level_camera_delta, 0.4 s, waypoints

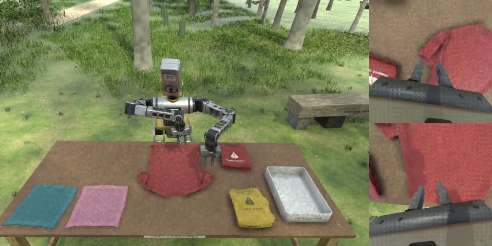R 6 936 1190, 12 99 -3, -97 11 -23, 33. L 163 943 1007, -3 100 -4, -100 -3 -6, 32. Base. Camera 1803, 1 54 84, 100 -2 0

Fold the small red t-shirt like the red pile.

R585570596505523511500 L512564526505451498500
